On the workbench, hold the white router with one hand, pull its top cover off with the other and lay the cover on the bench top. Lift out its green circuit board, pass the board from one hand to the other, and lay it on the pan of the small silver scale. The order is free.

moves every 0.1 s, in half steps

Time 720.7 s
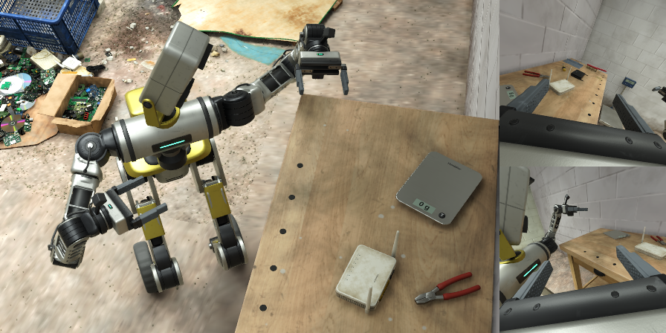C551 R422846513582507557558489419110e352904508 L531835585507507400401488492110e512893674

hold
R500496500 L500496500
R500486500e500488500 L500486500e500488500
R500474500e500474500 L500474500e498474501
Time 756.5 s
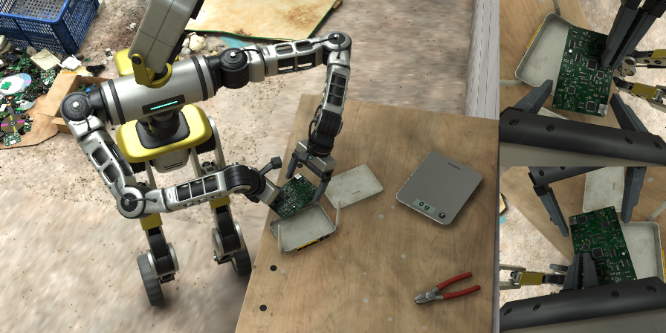C551 R499887542546579541566501425005e405867521 L514889545468591473434499576099e542839632

hold
hold
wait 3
R500500500499500498510
hold
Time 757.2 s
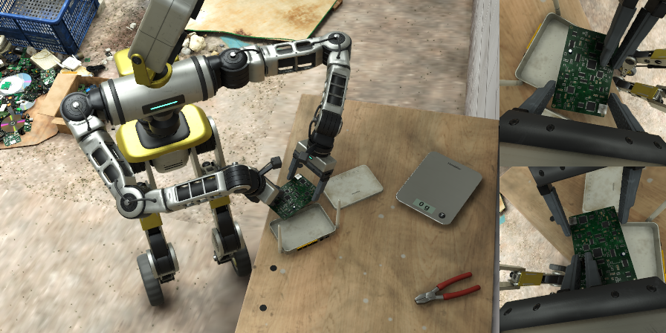C551 R499887542547579540566500424015e405867521 L514889545468591473434500576090e542839632

hold
hold
R497492499
R494480496
R481468498500500500540 L504500505498496501500
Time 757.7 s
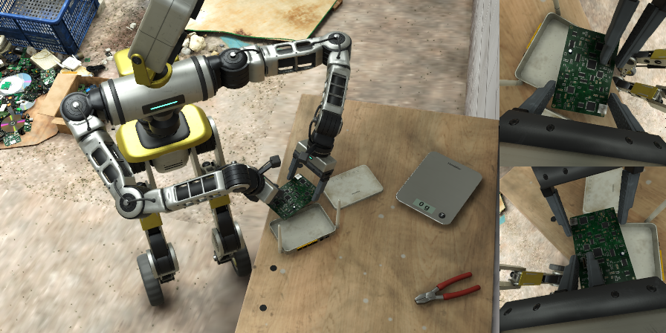C551 R498885542547579540566500424015e405866520 L514889545468591473434499575090e542839632

R461462501501500502540e478502486 L510500513500490500500
R440464508501500502540 L520500524500482500500
R425476515 L529498533500472500500
R421484519 L535498541500466500500
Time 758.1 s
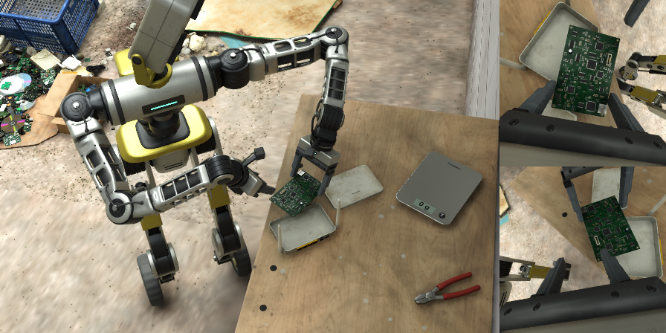C551 R487878544546579540565500424060e397868516 L519889550472590468425499566090e539839639

R423488519e468508488 L537500542500464500500e475504560
R437492516e455516488 L541500540500464500500
R457496511 L543500535501464502500
R477498507 L549502530503464501500
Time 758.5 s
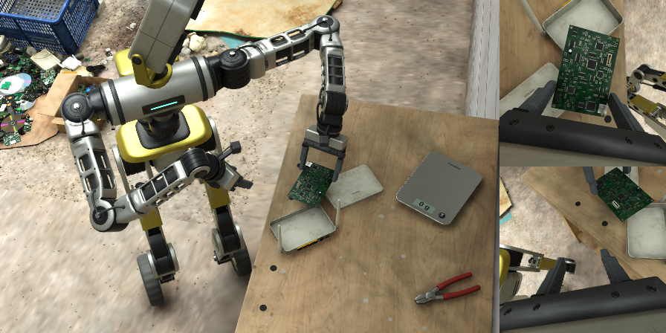C551 R473876547546579540565500424060e387871513 L527889558481590462410499543090e534839651

L557502522502466499500
L564502514502466499500
L568502508500464500500
L572502502500464500500
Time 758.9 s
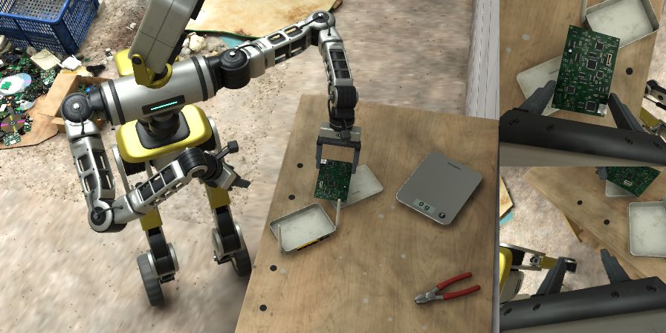C551 R472876547546579540566501424060e387871513 L541890562491591459402498517090e532839655

L575502500499464498500
L576502498501464497500
L577502499502464499500
L577502499500466500500
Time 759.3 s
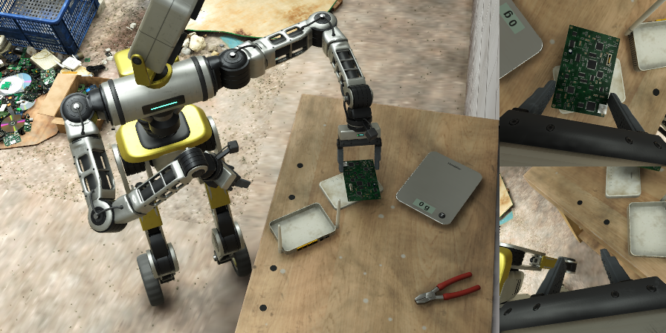C551 R472876547546579540566500424060e387871513 L557890562503591459401499490090e533838653

L577504499500466500500
L577504499500464500500
L576502498499464498500
L577502499501464497500
